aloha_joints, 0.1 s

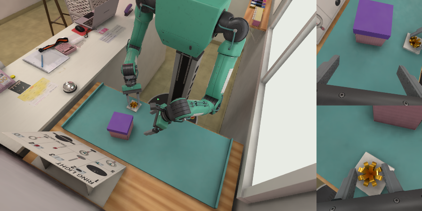R joints -4 20 -24 124 -155 75 -12, 452 -101 43, 42 42 -80, 72 -70 1, 47. L joints 24 8 -13 109 46 -103 142, 575 91 176, 19 -57 -80, -94 -33 0, 110. Torso joints 765. Base. Camera 924 301 900, -52 -26 -82, -52 85 6
[0.423, 0.147, -0.229, 1.901, 0.794, -1.796, 2.483, 1.00, -0.062, 0.343, -0.425, 2.164, -2.708, 1.313, -0.215, 0.43, 0.765, 0.000, 0.000, 0.000]

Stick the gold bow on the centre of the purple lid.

[0.423, 0.147, -0.229, 1.901, 0.795, -1.796, 2.483, 1.00, -0.063, 0.343, -0.425, 2.164, -2.707, 1.314, -0.215, 0.40, 0.765, 0.000, 0.000, 0.000]
